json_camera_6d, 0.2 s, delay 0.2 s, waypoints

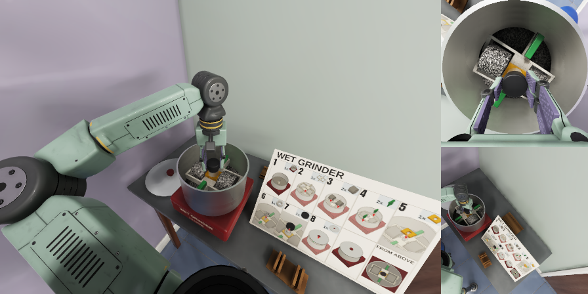R -25 55 499, 0 78 62, -100 0 0, 44. Base. Camera 582, 0 -78 -62
{"arm": {"position": [-0.025, 0.055, 0.499], "rotation": [0.000, 0.620, -0.784, -1.000, 0.003, 0.003], "gripper": 0.044}, "base": [0.000, 0.000, 0.000]}

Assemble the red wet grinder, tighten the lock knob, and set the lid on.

{"arm": {"position": [-0.026, 0.054, 0.499], "rotation": [-0.342, 0.583, -0.737, -0.940, -0.209, 0.271], "gripper": 0.056}, "base": [0.000, 0.000, 0.000]}
